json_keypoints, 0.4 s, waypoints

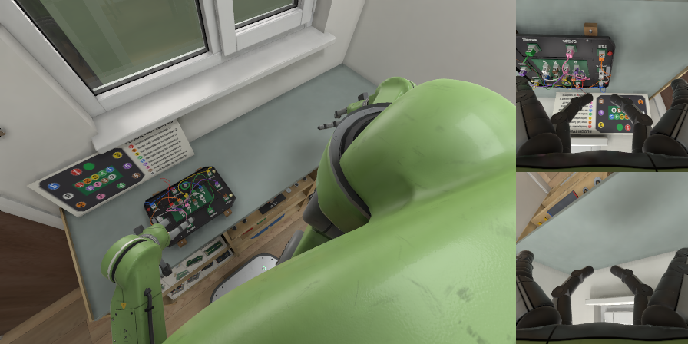R 322 -621 209, 44 -24 -87, 48 88 0, 126, tips 18 -98 131, 18 104 128, -18 21 146, -18 -22 147. L 377 115 155, 49 0 -87, 1 100 1, 126, tips 18 99 131, 18 -104 128, -18 -22 146, -18 21 146. Base. Camera 83 -41 783, 39 -29 -87, -60 -80 0
{"right": {"points": [269.8, -592.5, 312.9, 286.9, -685.3, 208.8, 357.5, -557.4, 208.8], "thumb": [18.3, -98.3, 131.3], "index": [18.4, 103.7, 128.1], "middle": [-18.4, 21.3, 146.4], "ring": [-18.4, -21.7, 146.7]}, "left": {"points": [318.0, 114.5, 259.5, 377.6, 187.6, 155.4, 375.9, 41.5, 154.4], "thumb": [18.4, 99.0, 130.6], "index": [18.4, -103.9, 128.0], "middle": [-18.4, -21.7, 146.5], "ring": [-18.4, 21.2, 146.2]}, "base": [0.0, 0.0, 0.000]}

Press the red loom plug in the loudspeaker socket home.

{"right": {"points": [270.0, -592.4, 312.8, 287.0, -685.3, 208.8, 357.7, -557.4, 208.7], "thumb": [18.3, -98.4, 131.2], "index": [18.4, 104.0, 127.8], "middle": [-18.4, 21.1, 147.0]}, "left": {"points": [314.0, 74.7, 248.0, 380.6, 147.8, 148.2, 379.0, 1.8, 147.0], "thumb": [18.4, 98.0, 130.6], "index": [18.4, -103.9, 127.4], "middle": [-18.4, -21.6, 146.5], "ring": [-18.4, 21.1, 146.2]}, "base": [0.0, -0.1, 0.000]}
